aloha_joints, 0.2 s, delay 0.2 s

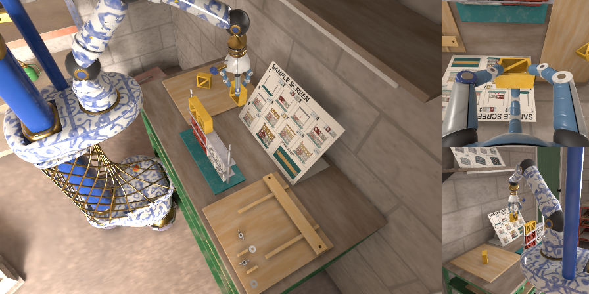R joints 18 34 -20 79 14 66 -101, 528 -271 285, 5 -1 -100, 47 88 2, 45, tips 0 -32 146, 28 17 146, -23 14 148. Torso joints 584. Base. Camera 105 -931 992, 28 51 -81, 88 -47 0
[0.312, 0.601, -0.342, 1.381, 0.236, 1.148, -1.762, 0.32, 0.000, -0.032, 0.146, 0.028, 0.017, 0.146, -0.023, 0.014, 0.148, 0.584, 0.000, 0.000, 0.000]

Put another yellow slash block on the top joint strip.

[0.483, 0.564, -0.391, 1.485, 0.265, 1.106, -1.998, 0.21, 0.000, -0.026, 0.145, 0.020, 0.019, 0.145, -0.008, 0.003, 0.141, 0.583, 0.000, 0.000, 0.000]
